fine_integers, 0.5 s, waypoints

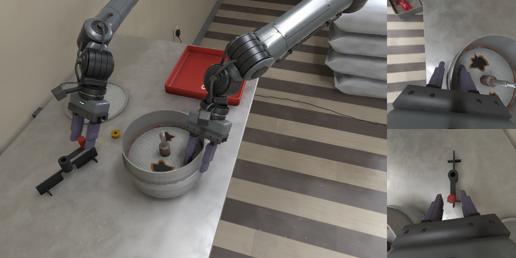R 696 -400 945, 52 -13 -84, -24 -97 0, 42. L 682 -86 957, 56 -13 -82, -21 -98 1, 35. Base. Camera 1120 70 1575, -64 -24 -73, -33 95 -2
69634,-40030,94546,29320,-3615,8573,4228,68198,-8623,95655,29124,-3139,9211,3471,0,0,0

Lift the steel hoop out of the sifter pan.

69630,-40016,94538,29325,-3582,8591,4229,68284,-8649,95399,29126,-3018,9323,0,2,40,-2
